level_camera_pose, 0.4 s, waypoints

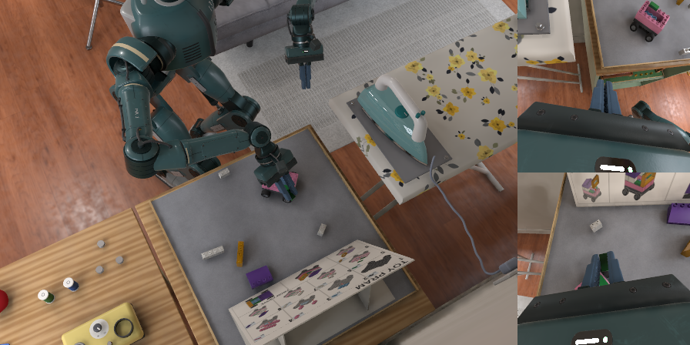R 105 1284 557, 46 74 -48, -72 0 -69, 15. L 162 1263 917, 11 75 -65, -99 1 -15, 3. Base. Camera 1391, 1 90 44, 100 -1 0
R526821389546574452428500431015 L541816479511575435401501485003 B500500500

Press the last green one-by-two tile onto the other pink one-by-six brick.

R526821402559575468452500412000 L540816479511575435401501485007
